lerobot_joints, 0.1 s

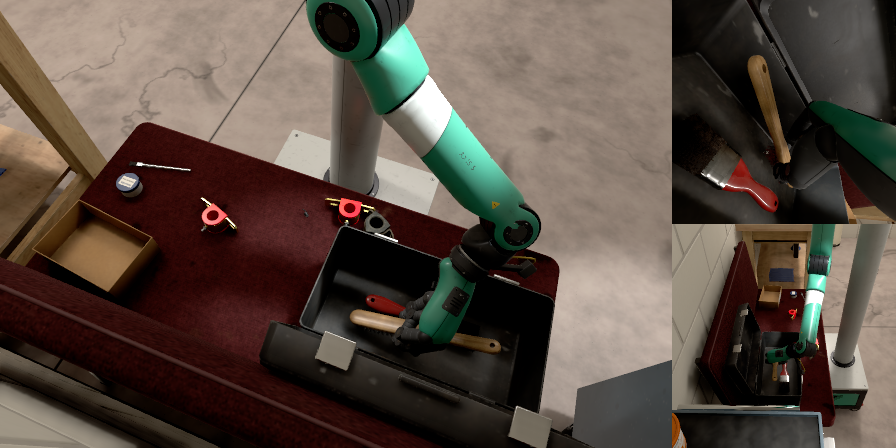R joints -78 2 54 -47 -79 89, 289 240 71, 7 -46 -89, 100 1 7, 12, tips 22 36 153, 24 81 155, 9 56 78. Camera 543 188 844, -46 -15 -88, -36 93 2
{"j1.pos": -78.3, "j2.pos": 1.9, "j3.pos": 53.5, "j4.pos": -46.8, "j5.pos": -78.6, "j6.pos": 88.9, "grip.pos": 10, "thumb_x.pos": 22.3, "thumb_y.pos": 36.5, "thumb_z.pos": 153.1, "index_x.pos": 23.8, "index_y.pos": 80.8, "index_z.pos": 154.6, "middle_x.pos": 8.6, "middle_y.pos": 56.1, "middle_z.pos": 78.3}

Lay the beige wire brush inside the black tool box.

{"j1.pos": -78.1, "j2.pos": 5.4, "j3.pos": 44.3, "j4.pos": -47.8, "j5.pos": -74.6, "j6.pos": 93.5, "grip.pos": 0, "thumb_x.pos": 24.6, "thumb_y.pos": 55.2, "thumb_z.pos": 148.0, "index_x.pos": 26.2, "index_y.pos": 62.9, "index_z.pos": 149.4, "middle_x.pos": 8.6, "middle_y.pos": 55.5, "middle_z.pos": 78.9}
